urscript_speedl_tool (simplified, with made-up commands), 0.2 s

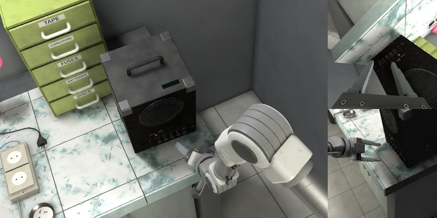R -65 1094 665, -37 58 73, -79 -61 9, 52. Camera 1192, -10 79 60, 99 12 0

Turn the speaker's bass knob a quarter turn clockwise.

speedl(in_tool([0.046, 0.028, 0.129, -0.63, -0.72, 0.76]), a=5)
rq_move(89)
